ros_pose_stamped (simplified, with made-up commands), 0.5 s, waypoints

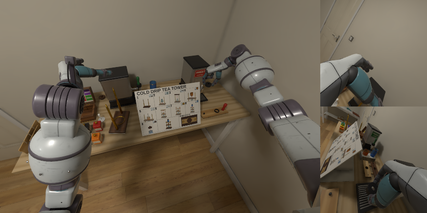R 854 -436 196, -1 1 -100, 44 90 0, 20, tips 21 31 153, 22 88 154, 9 56 79. L 641 219 470, 85 -40 -34, -46 -88 -11, 119, tips 21 13 152, 30 -130 154, 6 -130 154. Base. Camera 162 -8 719, 68 -7 -73, -10 -100 0
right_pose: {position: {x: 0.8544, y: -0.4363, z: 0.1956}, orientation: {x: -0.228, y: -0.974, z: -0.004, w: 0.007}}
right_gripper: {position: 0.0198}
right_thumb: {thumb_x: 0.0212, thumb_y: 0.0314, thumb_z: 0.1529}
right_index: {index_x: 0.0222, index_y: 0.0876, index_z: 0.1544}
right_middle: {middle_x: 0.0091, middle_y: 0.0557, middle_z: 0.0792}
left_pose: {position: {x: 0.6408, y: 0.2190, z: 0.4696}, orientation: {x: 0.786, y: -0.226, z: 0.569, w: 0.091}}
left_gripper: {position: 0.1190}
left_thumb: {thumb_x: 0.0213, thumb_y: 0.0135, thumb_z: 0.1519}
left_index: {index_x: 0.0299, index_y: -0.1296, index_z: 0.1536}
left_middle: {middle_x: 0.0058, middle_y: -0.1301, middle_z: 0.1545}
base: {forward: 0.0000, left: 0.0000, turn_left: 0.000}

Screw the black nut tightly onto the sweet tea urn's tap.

right_pose: {position: {x: 0.8909, y: -0.4109, z: 0.1897}, orientation: {x: -0.225, y: -0.974, z: 0.000, w: 0.002}}
right_gripper: {position: 0.0047}
right_thumb: {thumb_x: 0.0226, thumb_y: 0.0485, thumb_z: 0.1488}
right_index: {index_x: 0.0241, index_y: 0.0702, index_z: 0.1506}
right_middle: {middle_x: 0.0091, middle_y: 0.0558, middle_z: 0.0793}
left_pose: {position: {x: 0.6406, y: 0.2191, z: 0.4697}, orientation: {x: 0.785, y: -0.227, z: 0.569, w: 0.091}}
base: {forward: -0.0001, left: 0.0003, turn_left: 0.000}
